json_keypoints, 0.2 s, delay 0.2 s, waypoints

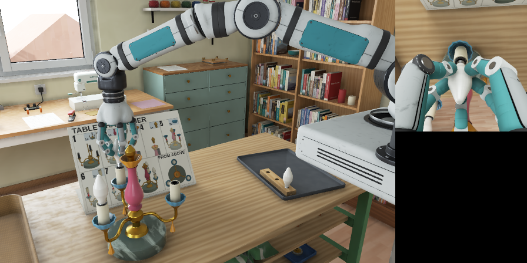R 559 523 250, 0 0 -100, -83 -56 0, 27, tips 0 -23 145, 20 -7 145, 12 16 146, -12 17 146, -22 -7 145. Base. Camera -332 748 628, 82 -46 -34, -49 -87 -1
{"arm": {"points": [559.1, 523.1, 370.4, 578.3, 536.4, 250.4, 539.2, 510.2, 250.5], "thumb": [0.0, -22.9, 145.2], "index": [20.4, -6.8, 145.3], "middle": [12.2, 16.3, 145.8], "ring": [-12.3, 17.3, 145.7], "little": [-21.5, -7.0, 145.0]}, "base": [0.0, 0.0, 0.000]}

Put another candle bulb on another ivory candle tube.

{"arm": {"points": [560.6, 522.6, 363.0, 573.9, 531.9, 243.0, 546.7, 513.7, 243.0], "thumb": [0.0, -9.2, 138.1], "index": [2.3, -1.0, 134.7], "middle": [0.4, -0.4, 133.9], "ring": [0.4, 2.1, 134.7], "little": [-2.6, -2.6, 135.0]}}
